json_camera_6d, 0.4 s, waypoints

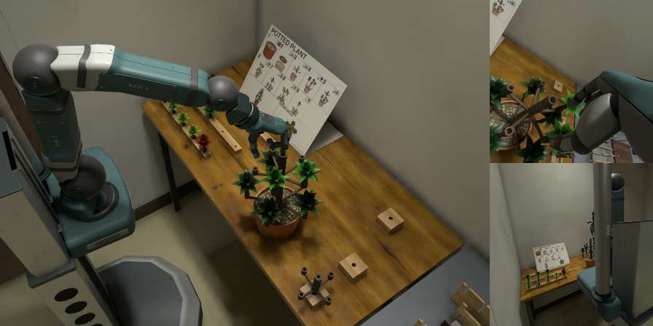R 63 -29 1117, 3 71 70, 98 -16 12, 34, tips 15 13 124, 15 80 125, 7 44 75. Base. Camera 1976, 0 -64 -77
{"arm": {"position": [0.063, -0.029, 1.117], "rotation": [-0.202, -0.683, 0.702, 0.979, -0.163, 0.124], "gripper": 0.034, "thumb": [0.015, 0.013, 0.124], "index": [0.015, 0.080, 0.125], "middle": [0.007, 0.044, 0.075]}, "base": [0.000, 0.000, 0.000]}

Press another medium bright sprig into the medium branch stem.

{"arm": {"position": [0.011, -0.100, 1.237], "rotation": [-0.435, -0.645, 0.628, 0.900, -0.340, 0.275], "gripper": 0.034, "thumb": [0.015, 0.013, 0.124], "index": [0.015, 0.081, 0.125], "middle": [0.007, 0.044, 0.075]}, "base": [0.000, 0.000, 0.000]}
